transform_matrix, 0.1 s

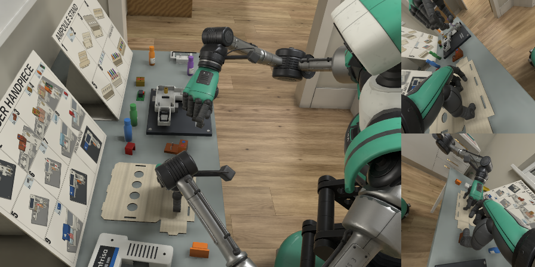R 516 -7 111, -1 13 -99, 4 99 13, 17, tips 17 25 107, 17 70 107, 6 44 74, -10 40 66, -22 39 60. L 523 163 11, 2 -1 -100, -33 94 -2, 41, tips 10 -8 117, 15 -85 118, 6 -44 74, -10 -40 66, -22 -39 60. Base. Camera 345 774 723, 17 -76 -63, -96 -27 6
right matrix: -0.999 0.045 -0.005 0.516 0.044 0.991 0.126 -0.007 0.011 0.126 -0.992 0.111; gripper: 0.017; thumb: 0.017 0.025 0.107; index: 0.017 0.070 0.107; middle: 0.006 0.044 0.074; ring: -0.010 0.040 0.066; little: -0.022 0.039 0.060
left matrix: -0.944 -0.329 0.016 0.523 -0.329 0.944 -0.011 0.163 -0.011 -0.016 -1.000 0.011; gripper: 0.041; thumb: 0.010 -0.008 0.117; index: 0.015 -0.085 0.118; middle: 0.006 -0.044 0.074; ring: -0.010 -0.040 0.066; little: -0.022 -0.039 0.060
base: 0.000 0.000 0.000

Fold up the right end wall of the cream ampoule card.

right matrix: -0.999 0.045 -0.006 0.517 0.044 0.991 0.126 -0.006 0.011 0.125 -0.992 0.111; thumb: 0.017 0.024 0.107; index: 0.017 0.069 0.108
left matrix: -0.952 -0.306 0.009 0.510 -0.306 0.952 -0.022 0.155 -0.002 -0.024 -1.000 0.007; gripper: 0.042; thumb: 0.018 -0.007 0.117; ring: -0.010 -0.040 0.067; little: -0.021 -0.039 0.060
